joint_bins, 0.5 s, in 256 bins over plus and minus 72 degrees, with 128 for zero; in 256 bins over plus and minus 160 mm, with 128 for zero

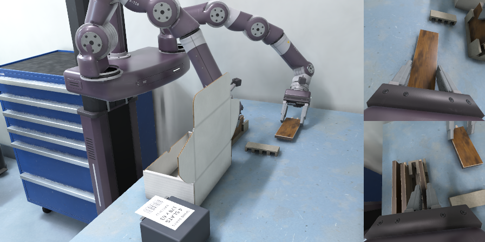R joints -32 22 83 51 -96 -35 -139, 345 140 74, -6 64 -77, 100 9 -1, 16. L joints 38 81 18 39 -140 -73 -143, 486 351 30, 9 -71 -70, -99 -14 1, 62. Torso joints 781. Base. Camera 874 -867 571, -55 73 -40, 81 59 -5

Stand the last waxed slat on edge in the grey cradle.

125 103 139 140 159 128 141 95 141 85 156 176 170 140 150 131 128 128 128 128
